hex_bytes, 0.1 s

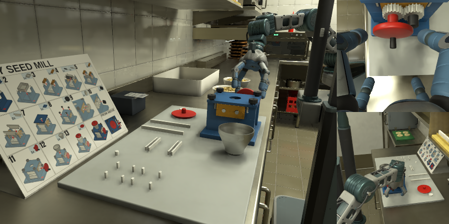R 312 222 1006, -21 86 -47, -39 37 84, 116, tips 0 -68 158, 67 0 157, 0 67 157, -67 0 158. Base. Camera 1199, 0 30 95, 100 -1 0

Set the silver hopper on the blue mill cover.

8047F57BC716717803464800800800800800800800800800800800800800800800
